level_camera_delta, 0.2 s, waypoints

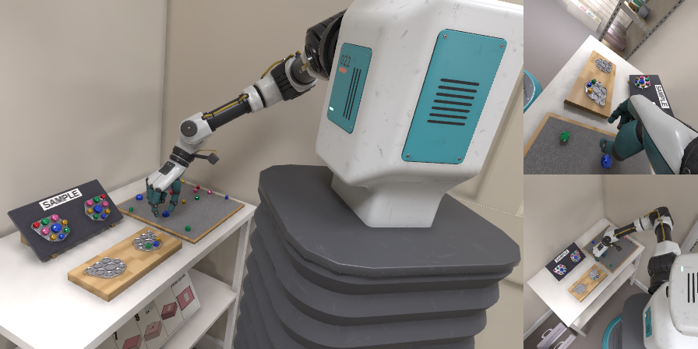R -197 532 929, 0 100 1, -63 1 -77, 18, tips 15 23 124, 15 70 126, 6 43 74, -10 40 66, -21 39 60. Base. Camera 591, 6 38 92, 99 -15 0

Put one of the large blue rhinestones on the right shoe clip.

R496508532499483500499t500500500i500500500m500500500r500500500l500500500 B500500500
